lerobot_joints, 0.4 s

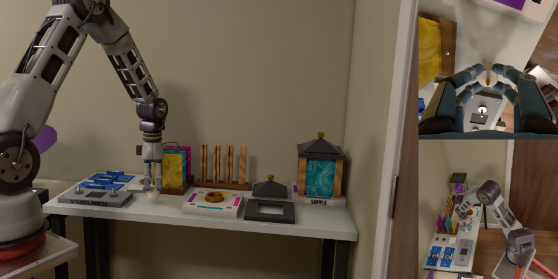R joints 1 28 118 0 33 139, 758 -6 60, 1 0 -100, -76 -65 -1, 14, tips 19 -15 145, 18 15 145, -18 16 146, -18 -17 145. Torso joints 415. Base. Camera -138 -849 470, 80 56 -20, 57 -82 1
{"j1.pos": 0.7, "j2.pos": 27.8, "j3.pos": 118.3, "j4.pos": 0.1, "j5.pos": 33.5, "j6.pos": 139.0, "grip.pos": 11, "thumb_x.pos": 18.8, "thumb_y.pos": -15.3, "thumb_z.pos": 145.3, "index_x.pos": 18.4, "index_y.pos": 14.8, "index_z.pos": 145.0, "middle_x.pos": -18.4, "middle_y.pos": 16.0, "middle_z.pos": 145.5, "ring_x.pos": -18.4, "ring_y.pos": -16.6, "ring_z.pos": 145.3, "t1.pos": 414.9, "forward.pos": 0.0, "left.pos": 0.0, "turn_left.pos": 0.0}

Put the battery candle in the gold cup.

{"j1.pos": 10.5, "j2.pos": 31.7, "j3.pos": 104.9, "j4.pos": -0.4, "j5.pos": 43.6, "j6.pos": 129.5, "grip.pos": 0, "thumb_x.pos": 18.4, "thumb_y.pos": -6.0, "thumb_z.pos": 141.4, "index_x.pos": 18.4, "index_y.pos": 0.8, "index_z.pos": 139.3, "middle_x.pos": -18.4, "middle_y.pos": -0.7, "middle_z.pos": 138.6, "ring_x.pos": -18.4, "ring_y.pos": -0.5, "ring_z.pos": 138.5, "t1.pos": 414.8, "forward.pos": -0.1, "left.pos": 0.0, "turn_left.pos": 0.0}
